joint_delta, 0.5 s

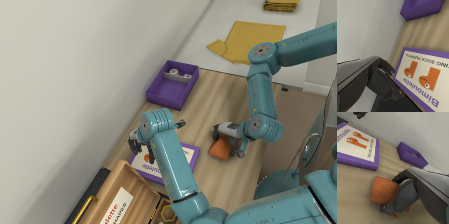R joints 76 -9 -98 101 33 -112 133, 390 95 796, 6 13 -99, 90 -43 0, 73, tips 15 5 125, 21 92 126, 4 94 125. L joints 64 38 -42 97 37 -93 15, 597 283 882, -8 32 -94, -96 22 16, 55, tips 15 -12 125, 21 -82 126, 4 -82 125. Torso joints 226. Base. Camera 266 492 1544, 41 -47 -78, -86 -49 -16

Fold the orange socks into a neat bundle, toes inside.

R499500499499500502500474t500510500i500485499m500485500 L512461489450372451654529t500515500i500486500m500486500
